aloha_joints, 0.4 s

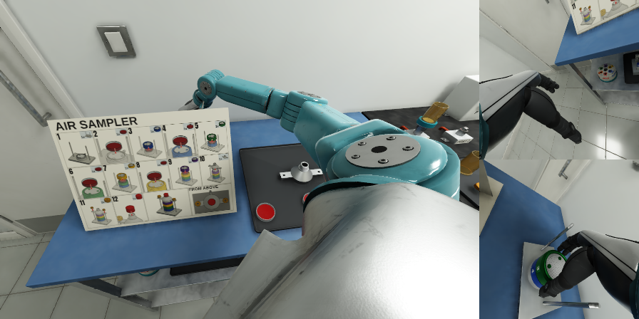R joints 65 55 -53 71 70 -56 -1, 617 -418 924, 0 -1 -100, 98 19 0, 85, tips 14 -5 125, 21 95 125, 4 95 125. L joints 5 10 -12 144 0 -107 16, 364 196 892, -6 0 -100, -100 0 6, 96, tips 15 12 123, 21 -106 124, 4 -106 125. Torso joints 304. Base. Head -53 46. Camera 118 -64 1361, 42 -55 -72, -80 -61 0
[0.081, 0.174, -0.218, 2.513, 0.008, -1.860, 0.279, 1.00, 0.015, 0.012, 0.123, 0.021, -0.106, 0.124, 0.004, -0.106, 0.125, 1.133, 0.956, -0.924, 1.245, 1.226, -0.975, -0.024, 0.88, 0.014, -0.005, 0.125, 0.021, 0.095, 0.125, 0.004, 0.095, 0.125, 0.304, 0.000, 0.000, 0.000, -0.919, 0.801]

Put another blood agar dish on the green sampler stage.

[0.080, 0.175, -0.218, 2.512, 0.008, -1.859, 0.279, 1.00, 0.015, 0.012, 0.123, 0.021, -0.106, 0.124, 0.004, -0.106, 0.125, 1.169, 0.969, -0.927, 1.264, 1.234, -1.013, -0.013, 0.87, 0.015, -0.003, 0.125, 0.021, 0.096, 0.125, 0.004, 0.096, 0.125, 0.304, 0.000, 0.000, 0.000, -0.919, 0.801]
